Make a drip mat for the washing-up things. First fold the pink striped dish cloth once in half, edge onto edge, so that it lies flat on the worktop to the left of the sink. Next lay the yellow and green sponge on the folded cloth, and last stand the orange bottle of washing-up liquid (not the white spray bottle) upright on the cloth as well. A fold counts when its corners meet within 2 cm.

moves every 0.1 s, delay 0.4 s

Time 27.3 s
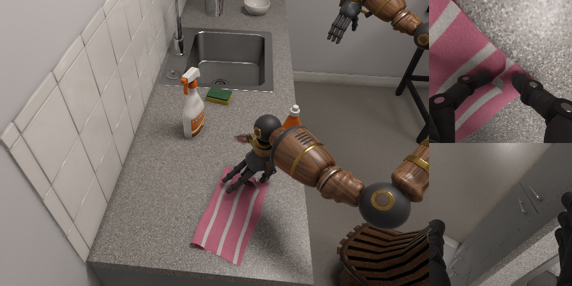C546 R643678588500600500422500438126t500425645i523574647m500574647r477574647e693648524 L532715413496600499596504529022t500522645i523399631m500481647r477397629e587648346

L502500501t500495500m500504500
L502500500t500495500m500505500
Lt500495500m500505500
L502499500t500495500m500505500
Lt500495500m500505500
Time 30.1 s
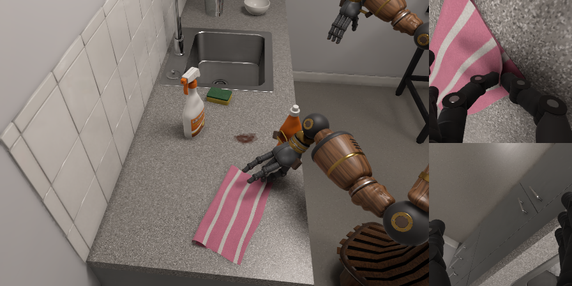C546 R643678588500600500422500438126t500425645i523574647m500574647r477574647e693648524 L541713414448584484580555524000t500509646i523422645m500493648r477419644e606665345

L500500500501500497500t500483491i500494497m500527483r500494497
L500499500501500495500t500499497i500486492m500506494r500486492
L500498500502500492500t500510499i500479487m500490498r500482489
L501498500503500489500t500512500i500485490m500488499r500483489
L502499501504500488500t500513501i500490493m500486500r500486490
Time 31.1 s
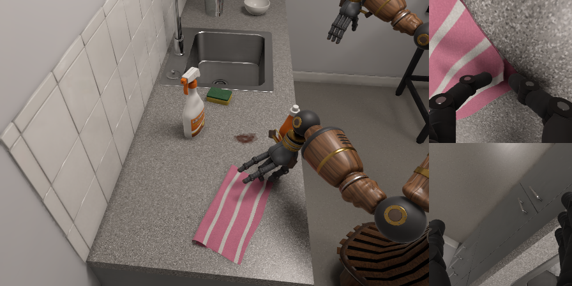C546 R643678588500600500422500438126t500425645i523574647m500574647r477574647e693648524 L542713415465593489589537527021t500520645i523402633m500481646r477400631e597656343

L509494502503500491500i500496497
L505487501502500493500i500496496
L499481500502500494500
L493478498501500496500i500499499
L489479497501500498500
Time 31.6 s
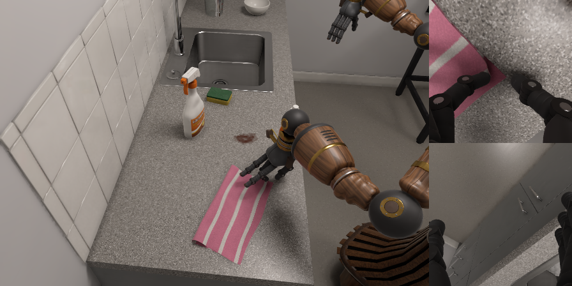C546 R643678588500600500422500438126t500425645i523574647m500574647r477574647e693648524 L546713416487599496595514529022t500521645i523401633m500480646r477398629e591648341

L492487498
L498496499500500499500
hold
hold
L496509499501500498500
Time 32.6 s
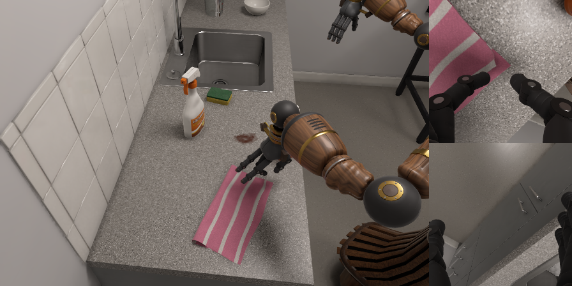C546 R643678588500600500422500438126t500425645i523574647m500574647r477574647e693648524 L543704415497600499596504529022t500520645i523397629m500481646r477398629e583635340

L508505502500500499500
L509502503
L509501502
L508501502
L505501501
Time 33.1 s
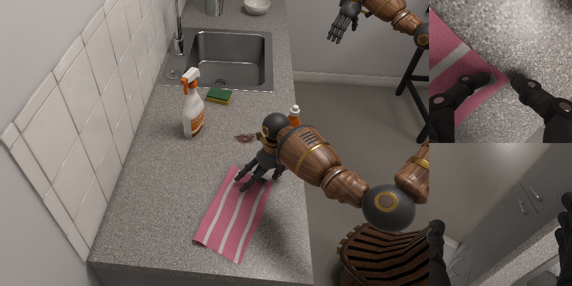C546 R643678588500600500422500438126t500425645i523574647m500574647r477574647e693648524 L544714416505600502595495529022t500520645i523397629m500481646r477398629e587647344

L503502501
hold
L500500500
L500496500500500501500
L501489500499500502500m500501501
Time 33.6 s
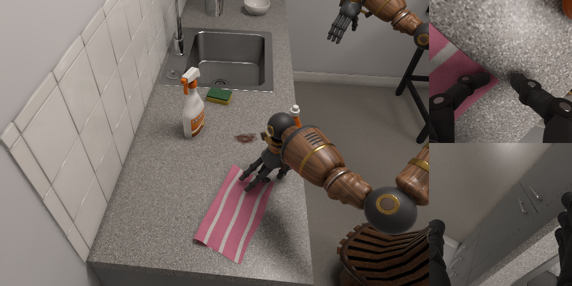C546 R643678588500600500422500438126t500425645i523574647m500574647r477574647e693648524 L547715417504600501595495529022t500520645i523397629m500480646r477398629e589648343

L501482498499500503500
L499478497499500503500
L496478498499500503500
L494482498
L495490498500500501500m500500499
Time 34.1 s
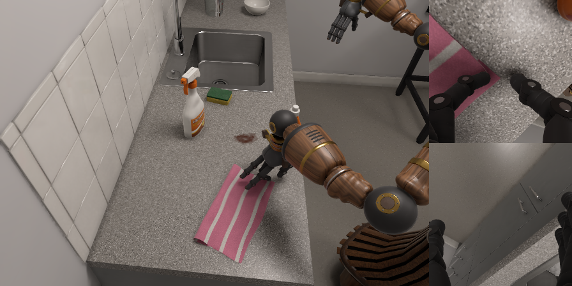C546 R643678588500600500422500438126t500425645i523574647m500574647r477574647e693648524 L547712417502600501596498529022t500520645i523397629m500481647r477398629e588647343

L498497499
hold
Lm500499500
L500500500
L499505500502500502500
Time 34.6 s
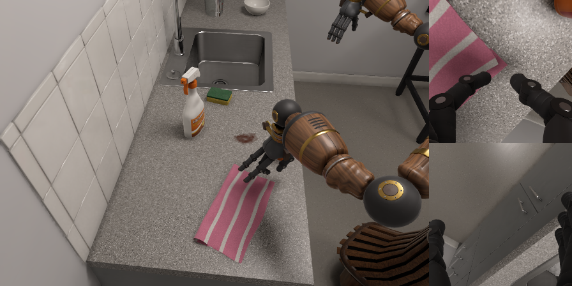C546 R643678588500600500422500438126t500425645i523574647m500574647r477574647e693648524 L545703416498600500596502529021t500520645i523397629m500482647r477398629e583634339

L498510499505501503500
L498512498506501503500
L498513499507501504500
L498514499506500503500
L498514499504500502500
L498513500
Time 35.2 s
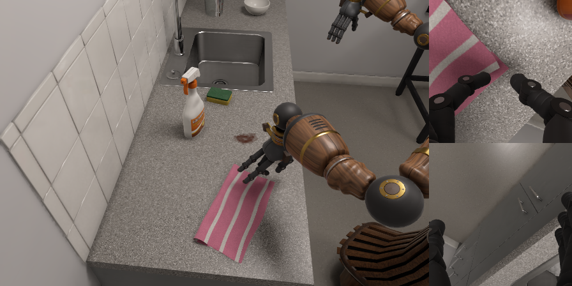C546 R643678588500600500422500438126t500425645i523574647m500574647r477574647e693648524 L545706416496600503596503529021t500520645i523397629m500481646r477398629e582631338

L499510500t500496500m500504500
L499505500t500495500
L499501499m500505500
L499499499t500495500m500505500
L499499499t500495500m500505500
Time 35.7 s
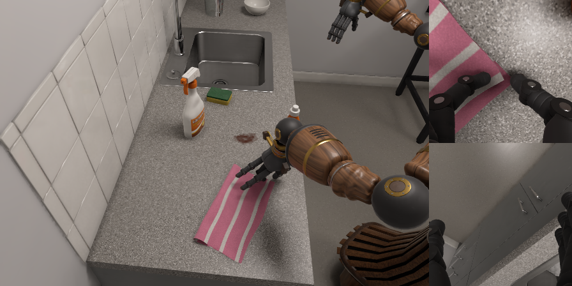C546 R643678588500600500422500438126t500425645i523574647m500574647r477574647e693648524 L543713416491599512596505529022t500520645i523397629m500481646r477398629e584630335

L498499499t500495500m500505500
L498499499t500495500m500505500
L498499499t500495500m500505500
L498499499t500495500m500505500
Lt500495500m500505500
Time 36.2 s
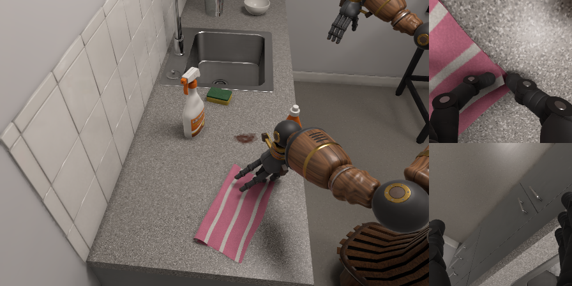C546 R643678588500600500422500438126t500425645i523574647m500574647r477574647e693648524 L543715416491599512596505529009t500514645i523397629m500487646r477398629e585632336

L499500499t500495500m500506500
Lt500494499m500507499
Lt500495499m500505499
L500499500t500489495i500502502m500517492r500501501
Lt500480489i500506505m500529483r500504503
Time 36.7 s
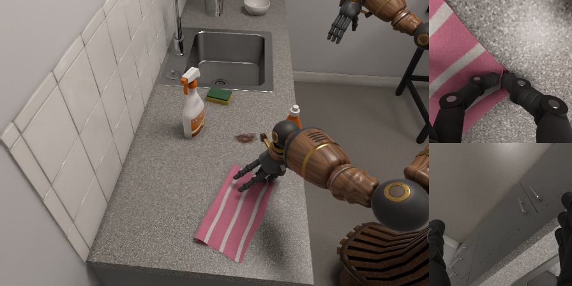C546 R643678588500600500422500438126t500425645i523574647m500574647r477574647e693648524 L542714415491599512596505528000t500509645i523397629m500492647r477398629e585632336

Lt500474484m500538474r500507506
Lt500474485i500506505m500537475r500507505
Li500506505r500506505
L501499500500500501500i500506505r500506505
L501497500499500506500i500507505r500507504
L500495499497499511500r500506504
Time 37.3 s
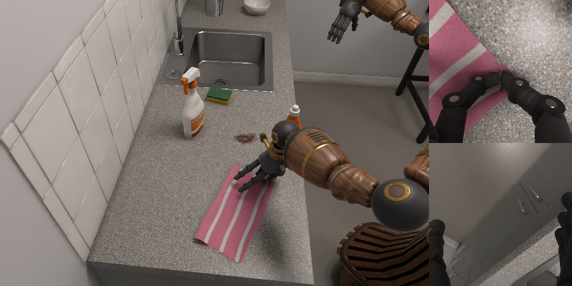C546 R643678588500600500422500438126t500425645i523574647m500574647r477574647e693648524 L541714415491599512596505529000t500508646i523402633m500493648r477402633e584631336

L500493499497499514500r500505503
L500493499497500515500i500503502r500507504
L500493499498501516500i500503502r500505503
L499494499498501516500r500504502
L498494499498502516500i500501500r500503501
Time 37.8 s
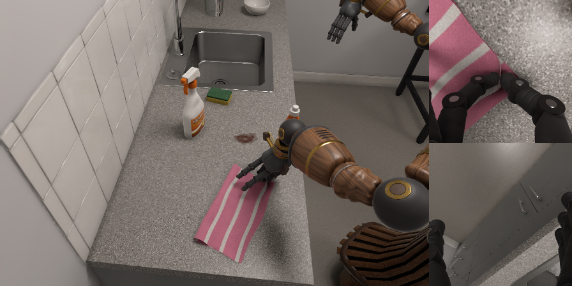C546 R643678588500600500422500438126t500425645i523574647m500574647r477574647e693648524 L541713415483598509595514529000t500508646i523410639m500493648r477411640e584629335

L498495499499502516500
L497495498500502516500i500501500r500503501
L497495498500503516500i500503502r500504502
L497495498500504516500i500505503
L497496497501504516500i500504502r500502501
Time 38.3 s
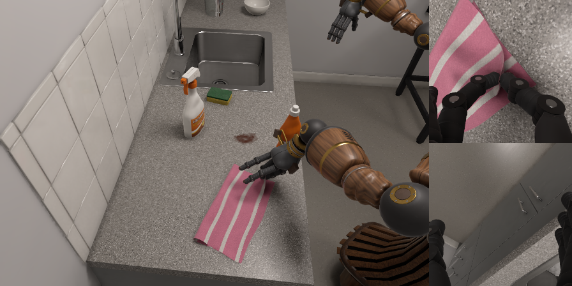C546 R643678588500600500422500438126t500425645i523574647m500574647r477574647e693648524 L540710414454589506587543526000t500508646i523414642m500493648r477418643e587630332

L497496498501504515500i500501500
L498496498500503512500i500501500
L499498499500502507500i500502501
Li500503501
Li500503501
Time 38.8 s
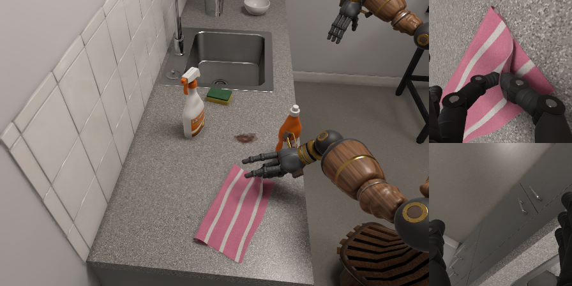C546 R643678588500600500422500438126t500425645i523574647m500574647r477574647e693648524 L537707413429569511570569521000t500508646i523419644m500493648r477422645e595637328

hold
Li500501500
L503502501502501497500
L507505502505502493500
L509507502506503491500
L510508502505502489500
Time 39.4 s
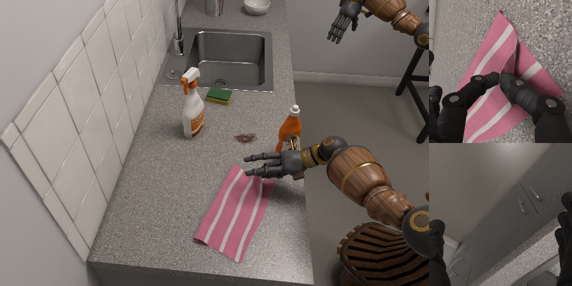C546 R643678588500600500422500438126t500425645i523574647m500574647r477574647e693648524 L537706413423563512564574519000t500508646i523422645m500493648r477422645e600641327

L510508503503500488500
L509508503501499488500
L506507502500498489500
L504505502499498491500t500476486m500536476
L502502502499498493500t500484491i500494497m500526484r500494497
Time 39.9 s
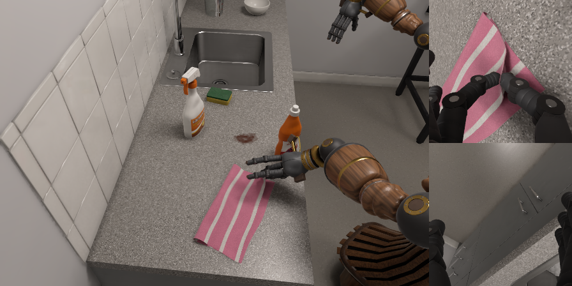C546 R643678588500600500422500438126t500425645i523574647m500574647r477574647e693648524 L540709414432571520573564523000t500508646i523422645m500493648r477422645e591629327

L500500501499499495500t500500497i500484491m500505495r500485491
L500499500498498494500t500511499i500480488m500490498r500481489
L500499501497497490500t500514500i500482488m500487499r500484489
L501500501496497487500t500514500i500488491m500486500r500488491
L502500501496497486500t500508500m500492501r500494495
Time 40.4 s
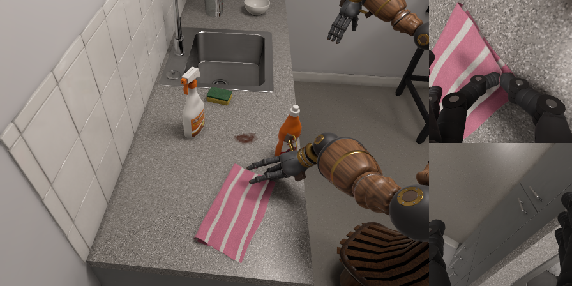C546 R643678588500600500422500438126t500425645i523574647m500574647r477574647e693648524 L544713416446582518583549526000t500508646i523421644m500493648r477422645e589627329

L502500501496497486500t500503500m500498501r500493494
L502498502495497485500r500496496
L502493502495498484500t500499500m500501500r500498498
L501487502496499485500r500499499
L499484501497499487500
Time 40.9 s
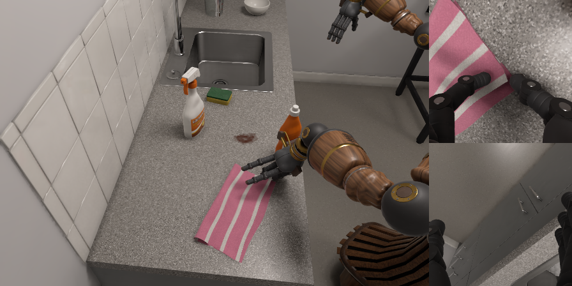C546 R643678588500600500422500438126t500425645i523574647m500574647r477574647e693648524 L544713416462592511590534527023t500521645i523399630m500480646r477402633e587629332

L498483500497499488500
L498485499497499491500
L499489499498500495500
L499494499
L500498499500500499500
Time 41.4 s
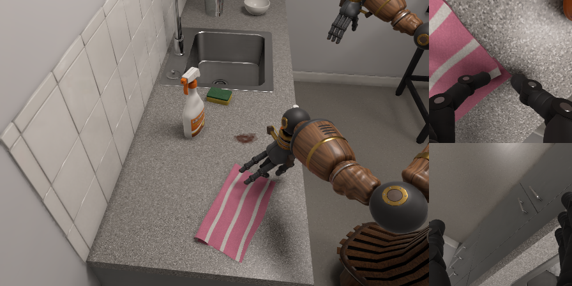C546 R643678588500600500422500438126t500425645i523574647m500574647r477574647e693648524 L545708417489599502595510529022t500521645i523398629m500481647r477397629e585635337

hold
L500499500
hold
Lt500508503i500503503m500492503r500504504
Lt500524506i500512509m500476505r500513510
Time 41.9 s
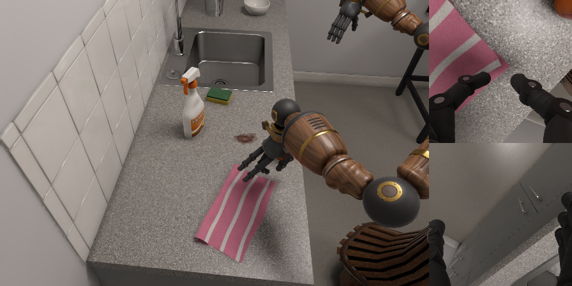C546 R643678588500600500422500438126t500425645i523574647m500574647r477574647e693648524 L545703416499600500596501529022t500521645i523398629m500481647r477397629e583635340

Lt500540504i500522515m500459503r500520514
Lt500545499i500525514m500457499r500525514
Lt500534496m500466495
Lt500521495m500480495r500511505
Lt500513496i500504502m500491497
Lt500509497
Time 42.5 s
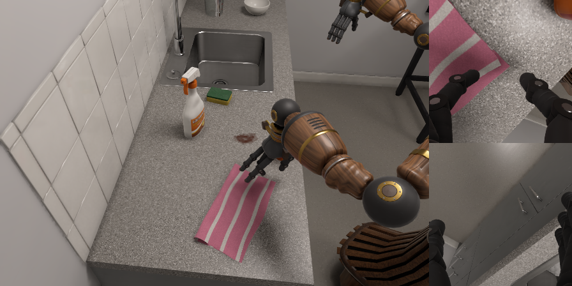C546 R643678588500600500422500438126t500425645i523574647m500574647r477574647e693648524 L545703417499600500596501529060t500538650i523408637m500461652r477407637e583635340

Lt500505499
L499499500t500497499i500505500m500504500r500505500
L489492503500499501500t500488500i500512500m500512500r500512500
L479484507500497503500i500512500r500512500
L471476513500495504500t500490499i500511499m500510499r500511499
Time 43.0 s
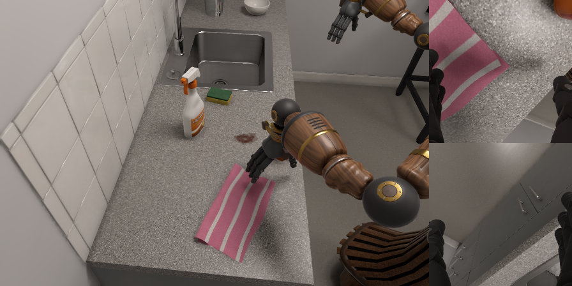C546 R643678588500600500422500438126t500425645i523574647m500574647r477574647e693648524 L545703417499600500596501529126t500574646i523426646m500427647r477426646e583635340

L467470518501494505500t500493499i500509499m500509499r500509499
L469467524502493506500t500494500i500504500m500504500r500504500
L474466529502493507500t500495500m500501500
L480467534503492507500t500498501i500505501m500504501r500504501
L485468538504491508500t500501500i500502500m500502500r500502500
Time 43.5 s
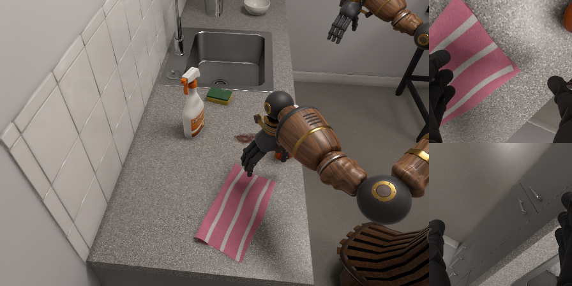C546 R643678588500600500422500438126t500425645i523574647m500574647r477574647e693648524 L538699419496600500595504532109t500565646i523438647m500438647r477438647e582640345

L491471542504491509500t500498500m500502500r500502500
L496475545505492509500t500492500i500503500m500504500r500504500
L500479548506492510500t500497499i500499500m500500499r500500499
L503482549506491510500t500496500i500503500m500502500r500503500
L506487550507490510500t500501499i500499500m500498500r500498500
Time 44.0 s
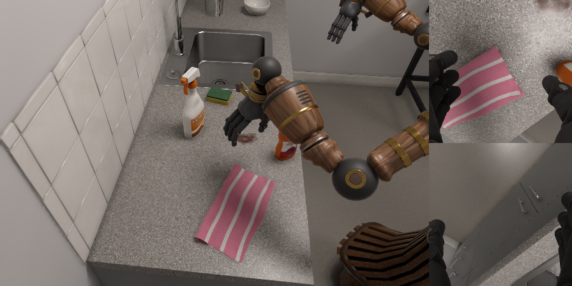C546 R643678588500600500422500438126t500425645i523574647m500574647r477574647e693648524 L523681434485599503588512546097t500559646i523445647m500444647r477444647e578653369

L507491551508491510500i500499500
L508497552508491510500
L507501552508491511500t500501500
L506507551509491511500
L504512550509491510500
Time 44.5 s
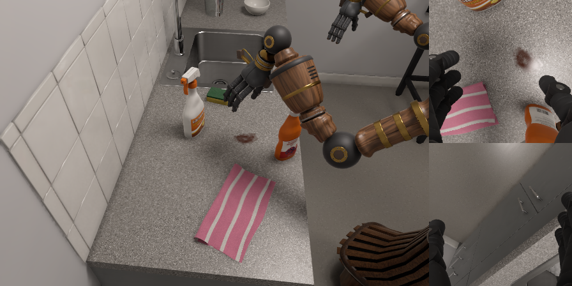C546 R643678588500600500422500438126t500425645i523574647m500574647r477574647e693648524 L522668464465593510574521563090t500555645i523447647m500447647r477447647e584662401

L500519548509491509500
L497524545510491510500
L493530542510492510500
L489534539510492509500
L485536534510493508500
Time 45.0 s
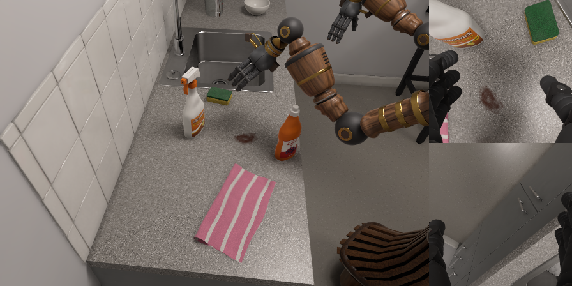C546 R643678588500600500422500438126t500425645i523574647m500574647r477574647e693648524 L525670493446583516558523578093t500556645i523446647m500445647r477446647e601668427

L484537529509494507500
L485532521507495505500
L487524513505497503500
L492513505503498502500
L497504500
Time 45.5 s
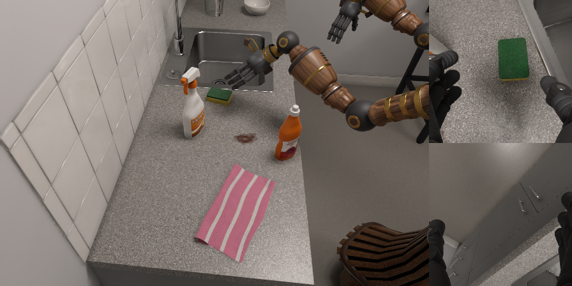C546 R643678588500600500422500438126t500425645i523574647m500574647r477574647e693648524 L521684514432571519543517589093t500556645i523446647m500445647r477446647e612667439

hold
hold
hold
hold
L495510500t500494500i500504500m500505500r500505500
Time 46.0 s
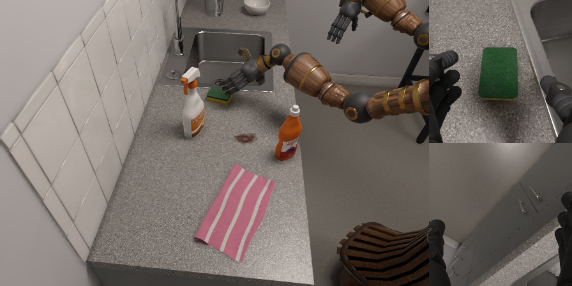C546 R643679588500600500422500438126t500425645i523574647m500574647r477574647e693648524 L515696523426564521535511593093t500556645i523446647m500445647r477446647e610663443

L490520501
L487524502500499500500t500495500i500504500
L487525502i500504500m500504500r500504500
L488523503
L491518502t500498500
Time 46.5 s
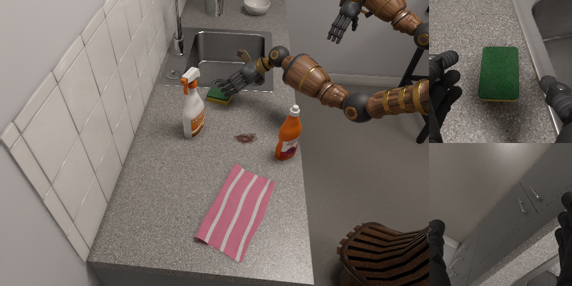C546 R643678588500600500422500438126t500425645i523574647m500574647r477574647e693648524 L514698523426564521535511593092t500555645i523446647m500446647r477446647e609662443

L496509501t500500501
Lt500494500i500504500m500504500r500504500
Lt500499500i500501500m500501500r500501500
Lt500494500i500503500m500503500r500503500
L500500500t500501500i500499500m500499500r500499500
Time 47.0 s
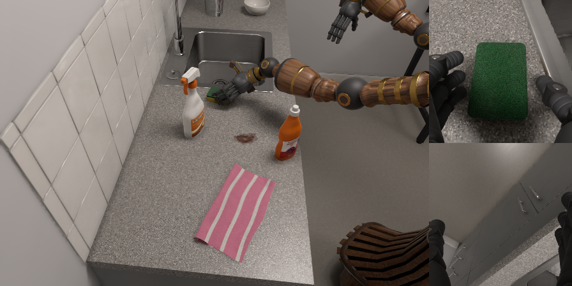C546 R643678588500600500422500438126t500425645i523574647m500574647r477574647e693648524 L507711524426564520534511593081t500551645i523452647m500452647r477452647e603653448

hold
Lt500494500i500508500m500508500r500508500
Lt500489500i500512500m500512500r500512500
Lm500511500r500511500
Lt500496500i500505500m500505500r500505500
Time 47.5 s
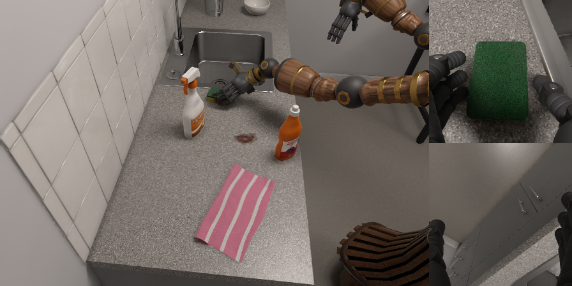C546 R643678588500600500422500438126t500425645i523574647m500574647r477574647e693648524 L507711525426564520534511593075t500547645i523454647m500454647r477454647e602652448

Lt500496500i500503500m500503500r500503500
hold
Lt500493498i500503499m500504499r500504499
Lt500490498i500505499m500506499r500506499
Li500505499
Lm500505500r500505500
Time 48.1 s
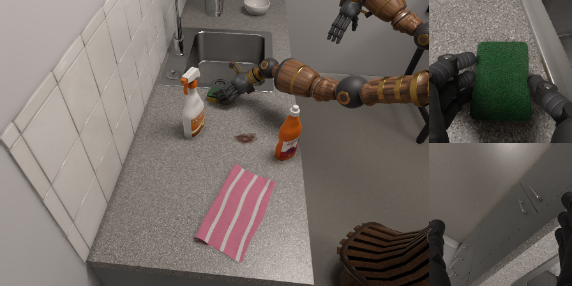C546 R643678588500600500422500438126t500425645i523574647m500574647r477574647e693648524 L507711525426564520534511593059t500540646i523465647m500463647r477464647e602652448

Lt500495500r500505500
Lt500497500r500504500
Lt500498500i500501501
L500495500t500499500i500500501
L501487500t500499500m500502500r500503500
